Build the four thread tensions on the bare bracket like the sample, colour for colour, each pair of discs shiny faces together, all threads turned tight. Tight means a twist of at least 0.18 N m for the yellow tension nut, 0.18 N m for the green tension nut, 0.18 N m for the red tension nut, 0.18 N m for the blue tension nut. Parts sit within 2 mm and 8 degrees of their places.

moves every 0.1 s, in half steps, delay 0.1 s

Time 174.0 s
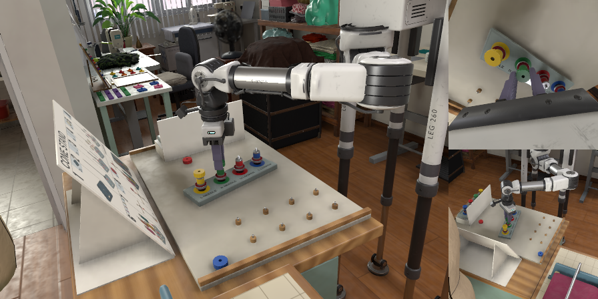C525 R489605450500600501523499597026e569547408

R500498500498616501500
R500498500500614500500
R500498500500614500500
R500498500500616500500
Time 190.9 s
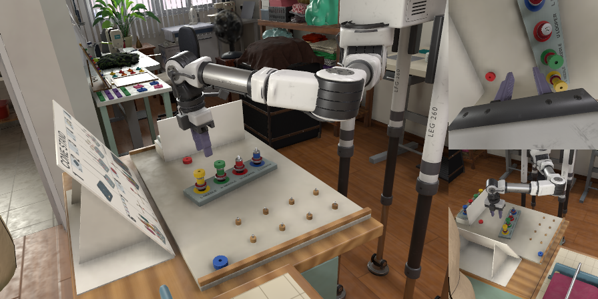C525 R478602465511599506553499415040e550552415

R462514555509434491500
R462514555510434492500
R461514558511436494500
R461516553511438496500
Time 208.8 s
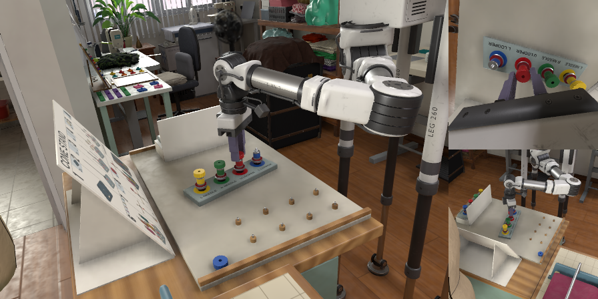C525 R501605459500600500456500410037e573559406

R500500500500492500500
R498500501500454500500
R500500500500412500500
R500500500500390500500
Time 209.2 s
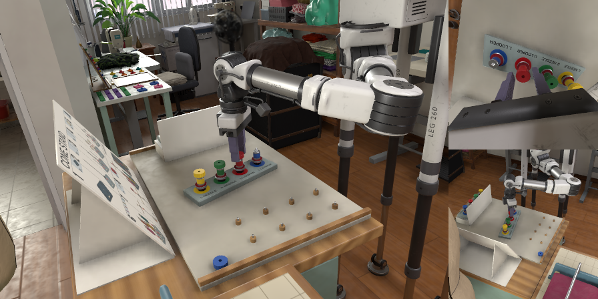C525 R501605459500600500468500405038e573558406

R500502500500386500500
R500500500500386500500
R500500500500384500500e502496499
R500500500502384499500
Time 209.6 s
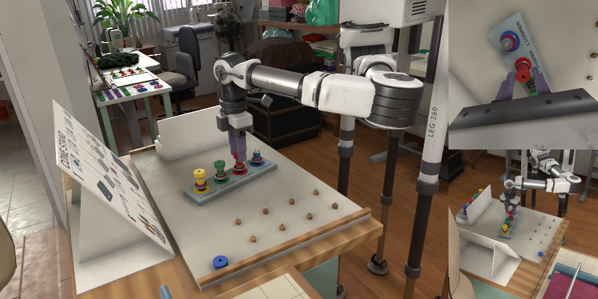C525 R501605459500600499547499412038e573555406

R500500500502386499500
R500500500500386500500
R501500502500386500500
R501500502500384500500
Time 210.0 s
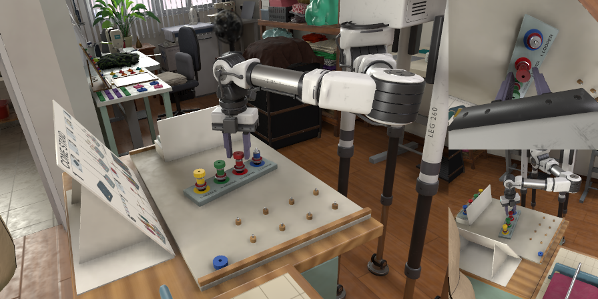C525 R501605459501600500597499475038e573553406

R500500500500384500500
R500500500500386500500
R500500500503386501500
R500500500501386502500e506490499
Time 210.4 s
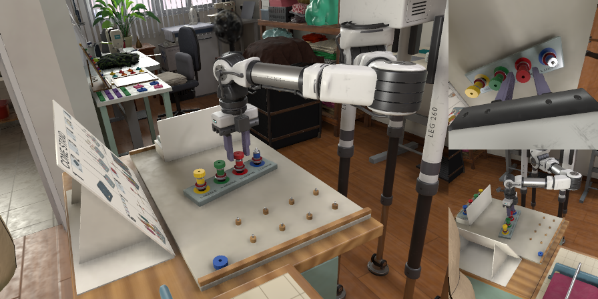C525 R502605459501600500583500555038e574549407

R500500500500386500500
R500500500502386499500
R500500500502384499500
R500498500500384500500
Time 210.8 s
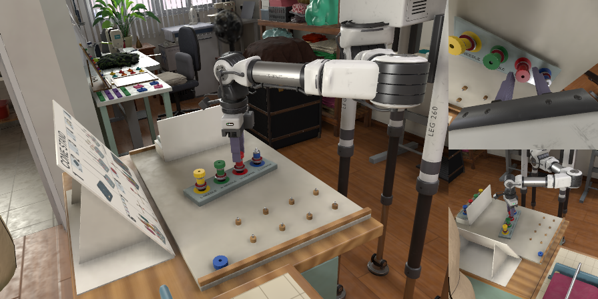C525 R502605459500600501515499599038e575546407

R500498500500386500500
R500500500500386500500
R500500500500384500500
R498500501500384500500
